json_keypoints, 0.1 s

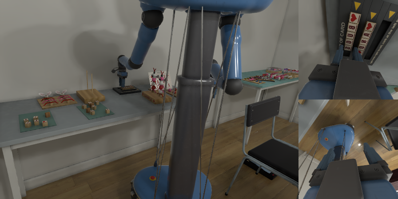R 220 -216 93, 0 0 -100, 0 -100 0, 94. L 601 400 44, 0 0 -100, -89 -46 0, 32. Base. Camera -1047 319 512, 94 -9 -34, -8 -100 6
{"right": {"points": [219.4, -215.7, 212.8, 219.6, -158.6, 92.9, 219.6, -272.6, 92.7]}, "left": {"points": [600.9, 400.1, 163.7, 577.5, 388.1, 43.8, 623.8, 412.1, 43.7]}, "base": [0.0, 0.0, 0.000]}

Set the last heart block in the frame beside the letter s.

{"right": {"points": [219.4, -215.8, 212.7, 219.6, -158.6, 92.8, 219.6, -272.6, 92.6]}, "left": {"points": [584.5, 408.3, 190.4, 561.7, 394.5, 70.5, 607.1, 420.1, 70.3]}, "base": [0.0, 0.1, 0.000]}
